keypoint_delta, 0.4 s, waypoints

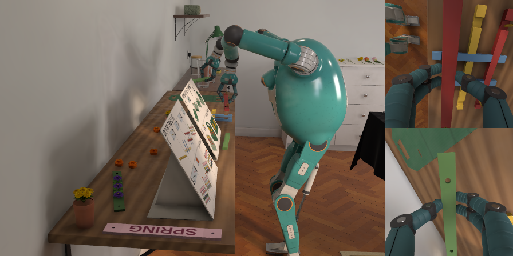R 81 408 2625, -41 90 17, 78 44 -45, 16, tips 0 -17 144, 12 17 146, -12 16 146. L 186 466 2248, -9 99 4, -99 -10 5, 16, tips 0 17 145, 12 -17 146, -12 -17 146. Base. Camera 582, 0 27 96, 100 -1 0

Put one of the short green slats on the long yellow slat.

R500501500512506493489493506t500520491i500483493m500482493 L496558552536505492506498492t500482492i500515494m500514495 B500500500
